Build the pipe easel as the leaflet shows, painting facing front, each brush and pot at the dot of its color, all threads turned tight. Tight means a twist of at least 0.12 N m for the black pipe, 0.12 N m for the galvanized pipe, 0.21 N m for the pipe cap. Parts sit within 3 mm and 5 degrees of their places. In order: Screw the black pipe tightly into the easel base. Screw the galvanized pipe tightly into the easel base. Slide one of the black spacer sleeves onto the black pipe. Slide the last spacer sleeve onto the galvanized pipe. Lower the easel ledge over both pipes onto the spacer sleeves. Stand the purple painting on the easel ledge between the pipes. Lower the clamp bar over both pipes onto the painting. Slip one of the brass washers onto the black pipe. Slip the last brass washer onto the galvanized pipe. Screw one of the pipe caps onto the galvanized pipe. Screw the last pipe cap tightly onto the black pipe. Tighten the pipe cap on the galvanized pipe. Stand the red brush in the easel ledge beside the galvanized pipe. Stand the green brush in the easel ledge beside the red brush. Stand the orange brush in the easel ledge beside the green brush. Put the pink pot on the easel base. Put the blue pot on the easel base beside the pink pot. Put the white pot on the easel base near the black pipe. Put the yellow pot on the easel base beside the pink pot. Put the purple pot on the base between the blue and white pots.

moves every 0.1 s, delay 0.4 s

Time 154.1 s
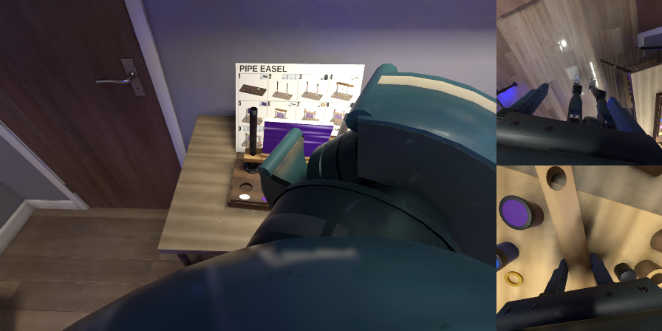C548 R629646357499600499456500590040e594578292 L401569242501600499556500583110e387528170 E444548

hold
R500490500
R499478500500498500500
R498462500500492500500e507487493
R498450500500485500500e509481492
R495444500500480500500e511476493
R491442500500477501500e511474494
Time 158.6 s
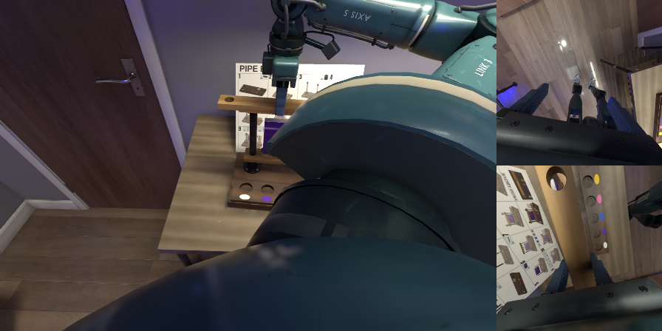C548 R518581366500600500489500401039e584535332 L401569242501600499556500583110e387528170 E444548

R508507503
R502505501
hold
R500499499500499500500
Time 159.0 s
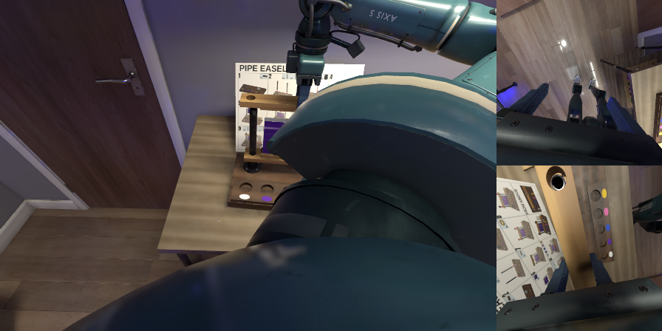C548 R530582370500600500488500401039e590534324 L401569242501600499556500583110e387528170 E444548

hold
hold
R499500500
R499502500
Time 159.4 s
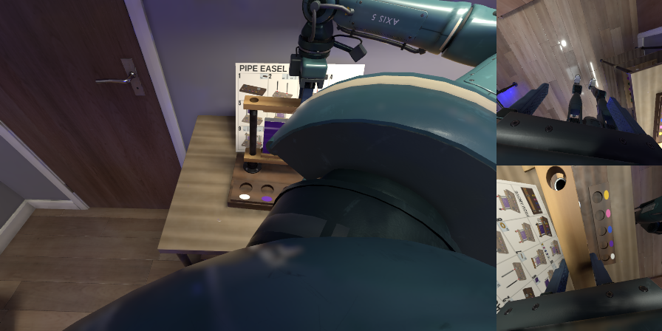C548 R531584370500600500489500401039e591534323 L401569242501600499556500583110e387527170 E444548

R499503500500501500500
R500504499
R500504499
R500504500
R500503501
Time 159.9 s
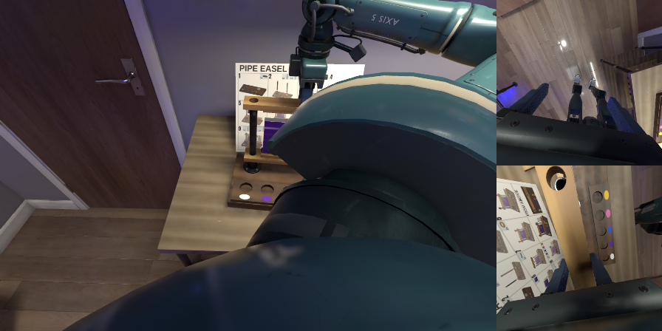C548 R531584370500600500489500401039e591534323 L401569242501600499556500583110e387527170 E444548

R500503500
R500504500
hold
R500500500
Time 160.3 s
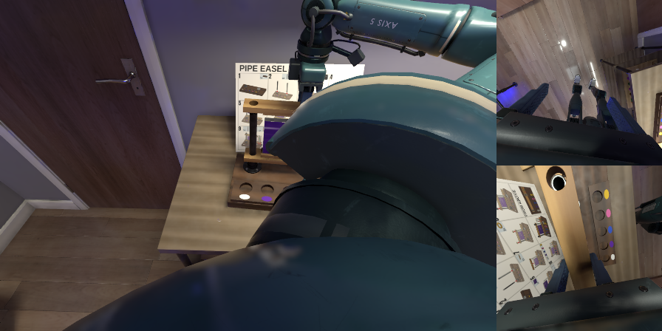C548 R531586370500600500488500401039e591534323 L401569242501600499556500583110e387527170 E444548

hold
hold
R500501500
R500503500
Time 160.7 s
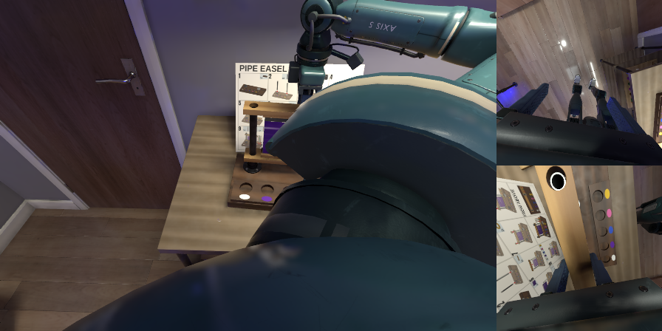C548 R531588370500600500488500401039e591534323 L401569242501600499556500583110e387527170 E444548

R500505500
R500505500
R500505500
R500504500
R500504500
